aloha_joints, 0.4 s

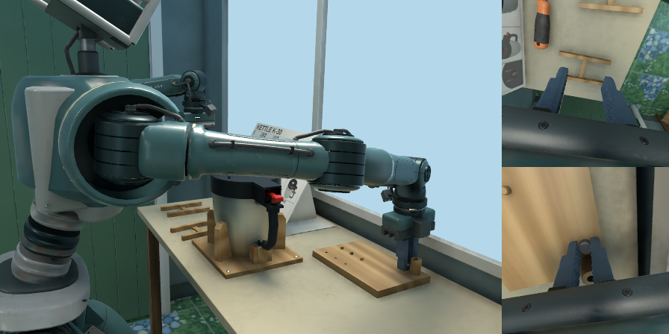R joints 85 22 -100 46 -86 75 -66, 634 -230 810, 6 0 -100, 100 0 6, 15. L joints 119 78 -104 123 -78 99 -45, 347 333 984, 0 1 -100, -100 1 0, 43. Torso joints 332. Base. Camera -63 -829 1207, 45 87 -21, 89 -46 1
[2.072, 1.361, -1.816, 2.149, -1.354, 1.728, -0.785, 0.39, 1.482, 0.390, -1.747, 0.799, -1.510, 1.304, -1.156, 0.13, 0.332, 0.000, 0.000, 0.000]

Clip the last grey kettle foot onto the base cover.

[2.072, 1.362, -1.816, 2.149, -1.354, 1.728, -0.785, 0.39, 1.512, 0.403, -1.741, 0.826, -1.506, 1.333, -1.145, 0.00, 0.332, 0.000, 0.000, 0.000]
